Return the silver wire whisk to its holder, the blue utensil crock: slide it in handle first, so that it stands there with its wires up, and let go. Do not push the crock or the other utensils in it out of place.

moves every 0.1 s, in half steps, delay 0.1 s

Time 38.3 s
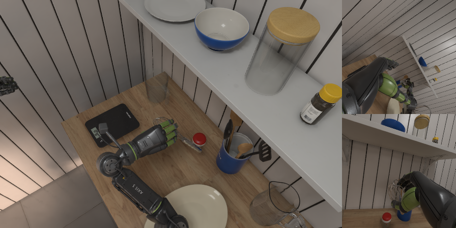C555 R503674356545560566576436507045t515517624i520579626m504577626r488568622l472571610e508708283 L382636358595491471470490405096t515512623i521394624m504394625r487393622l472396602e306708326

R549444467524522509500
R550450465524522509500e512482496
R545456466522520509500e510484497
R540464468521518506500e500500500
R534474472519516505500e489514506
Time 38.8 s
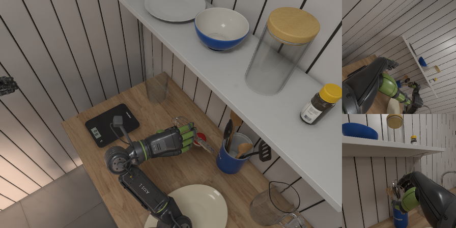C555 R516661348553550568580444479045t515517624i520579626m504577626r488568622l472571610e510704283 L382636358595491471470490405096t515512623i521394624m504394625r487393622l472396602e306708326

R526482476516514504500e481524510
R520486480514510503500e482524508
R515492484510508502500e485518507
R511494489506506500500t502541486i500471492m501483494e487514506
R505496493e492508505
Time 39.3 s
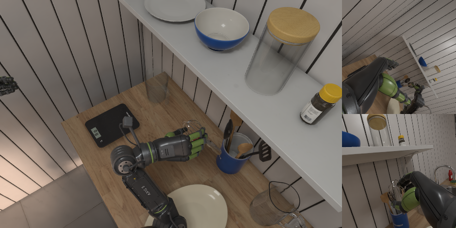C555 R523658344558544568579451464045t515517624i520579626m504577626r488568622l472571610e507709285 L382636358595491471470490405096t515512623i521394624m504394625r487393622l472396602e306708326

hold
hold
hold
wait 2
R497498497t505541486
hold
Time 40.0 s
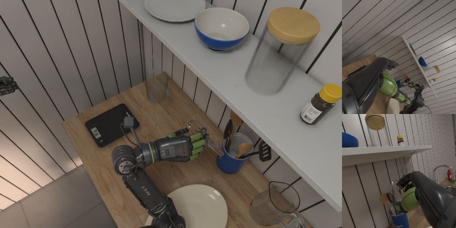C555 R523657343559544568579451464045t513517624i521578626m504577626r488568622l472571610e506710285 L382636358595491471470490405096t515512623i521394624m504394625r487393622l472396602e306708326

hold
R497496497
hold
hold
R504498495504502501500
R511496494508504501500e489514502
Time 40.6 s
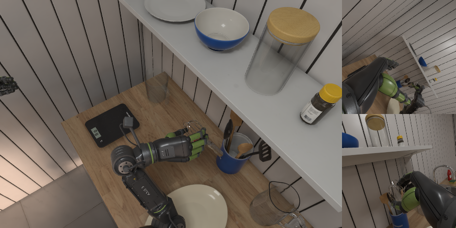C555 R523657343559543568579451463045t514517624i521578626m504577626r488568622l472571610e506710285 L382636358595491471470490405096t515512623i521394624m504394625r487393622l472396602e306708326

R519496490510506502500e478524507
R524496488512508502500e475526510
R531496486516508504500e473526509
R534496485518510505500e470526510
R533498487518512505500e470524512
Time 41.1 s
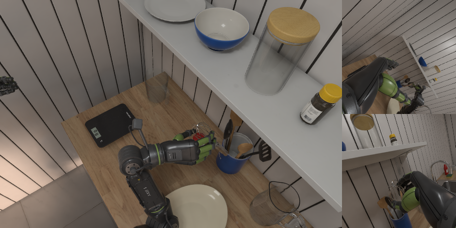C555 R530657341562538569578458453045t514517624i521578626m504577626r488568622l472571610e501715287 L382636358595491471470490405096t515512623i521394624m504394625r487393622l472396602e306708326

R534502489518512503500e478518507
R534504494518510503500e489514500
R532510499518510505500t506541486e495510496
R532522501518512505500
R529532502515512506500
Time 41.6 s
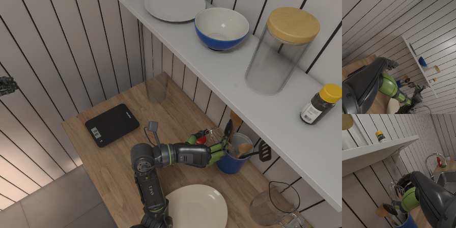C555 R538658340566530568575469441045t514517624i521578626m504577625r488568622l472571610e496720288 L382636358595491471470490405096t515512623i521394624m504394625r487393622l472396602e306708326

R525540503512510507500
R522544504512510507500
R522548504512512507500
R519548505510512508500
R517548506510510508500e488516493
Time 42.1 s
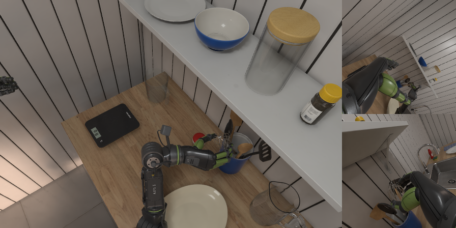C555 R546671341572526564569482429045t516517624i521578626m504576625r488568622l472571610e492725285 L382636358595491471470490405096t515512623i521394624m504394625r487393622l472396602e306708326

R517548506510510508500
R517548506508510507500
R514548508508510507500t503541486m500484495
R514548509507510509500
R515548512505510508500
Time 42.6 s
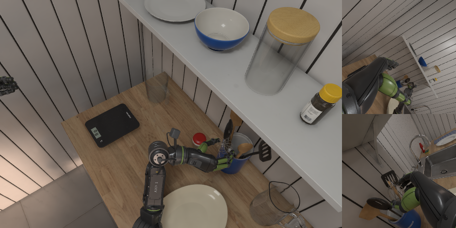C555 R551683343576526559563492423045t516517624i521578626m504576625r488568622l472571610e488730284 L382636358595491471470490405096t515512623i521394624m504394625r487393622l472396602e306708326

R514540514503508508500
R514536514503508508500
R515526512502506507500e500492511
R515520512500506506500
R512514509
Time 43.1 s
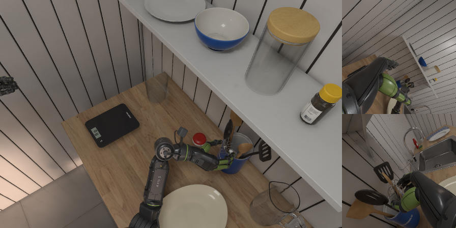C555 R555694347578530554557499418045t516517624i521578625m503576625r488568622l472571610e485730287 L382636358595491471470490405096t515512623i521394624m504394625r487393622l472396602e306708326

R508512507499502504500t502541486
hold
hold
hold
Rt501522496i500485498m501491498
Rt501500500i500499500m500499500
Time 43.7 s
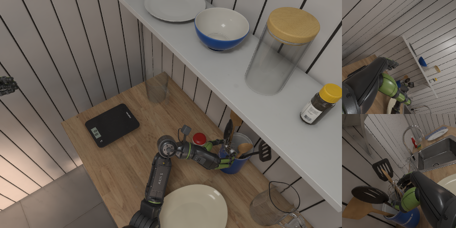C555 R557697349579532552556500417045t515517624i521578625m503576625r488568622l472571610e485729288 L382636358595491471470490405096t515512623i521394624m504394625r487393622l472396602e306708326

Rt500498500i500502500m500502500r500502500l500502500
Rt500497500i500504500m500504500r500505500l500505500
Rt500490499i500510500m500510500r500516500l500515500
Rt500485499i500515499m500515499r500516501l500518499
Rt500490500i500508500m500509500r500515500l501513499
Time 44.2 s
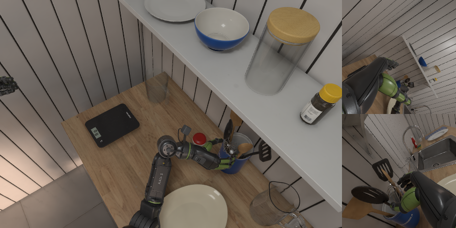C555 R557697349579532552556500417062t516508624i521587626m504584626r487579622l472582610e485729288 L382636358595491471470490405096t515512623i521394624m504394625r487393622l472396602e306708326

Rt499497500i500501500r500509499
Rl501502499
Rt500502500l500502499
hold
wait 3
R495494496
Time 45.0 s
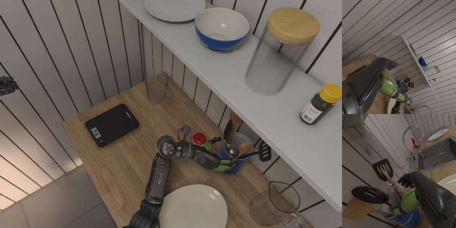C555 R557697349579532552556500417073t515503624i521591626m504591626r487591621l473589609e485729288 L382636358595491471470490405096t515512623i521394624m504394625r487393622l472396602e306708326

R488488491
R479480483
R472472479
R468464477
R466458476503502499500
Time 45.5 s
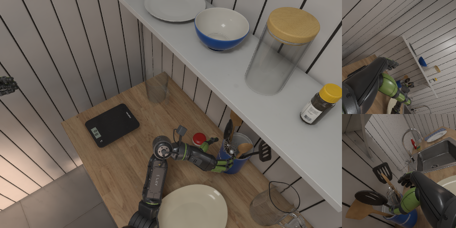C555 R553693346579533553556500417073t515503624i521591626m504591626r487591621l473589609e484729288 L382636358595491471470490405096t515512623i521394624m504394625r487393622l472396602e306708326

R464450476
R464444476500500500500
R465440474e484484530
R467436475e464484544
R469438475e456480549
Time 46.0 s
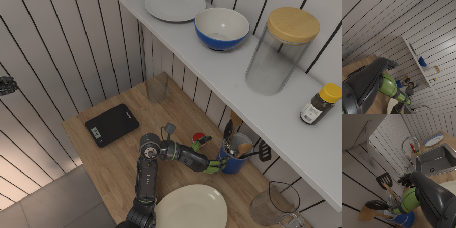C555 R543679340579532553556500417073t515503624i521591626m504591626r487591621l473589609e482727293 L382636358595491471470490405096t515512623i521394624m504394625r487393622l472396602e306708326

R474444479e460476545
R479450483e472476534
R483458487
R487468489
R491476490
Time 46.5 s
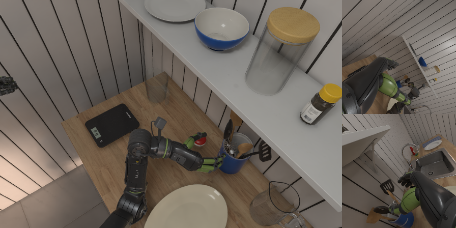C555 R538666336579532553556500417073t515503624i521591626m504591626r487591621l473589609e474721303 L382636358595491471470490405096t515512623i521394624m504394625r487393622l472396602e306708326

R494484493
hold
hold
R501498496
hold
hold
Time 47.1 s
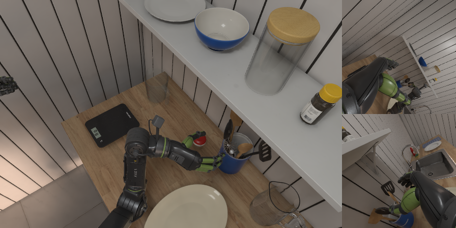C555 R536663335579532553556500417073t515503624i521591626m504591626r487591621l473589609e474719305 L382636358595491471470490405096t515512623i521394624m504394625r487393622l472396602e306708326

R499498497
hold
hold
hold
hold
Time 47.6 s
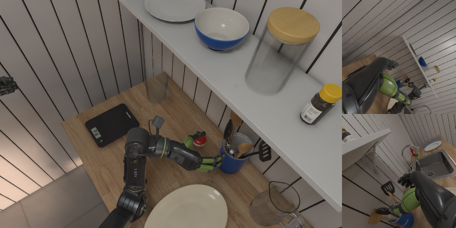C555 R536663335579532553556500417073t515503624i521591626m504591626r487591621l473589609e474719305 L382636358595491471470490405096t515512623i521394624m504394625r487393622l472396602e306708326

hold
hold
hold
hold
hold
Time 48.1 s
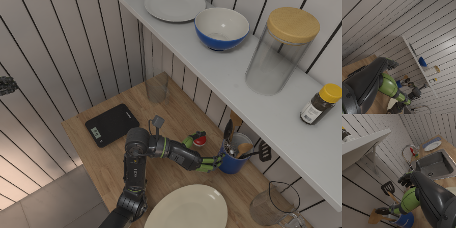C555 R536663335579532553556500417073t515503624i521591626m504591626r487591621l473589609e474719305 L382636358595491471470490405096t515512623i521394624m504394625r487393622l472396602e306708326

done
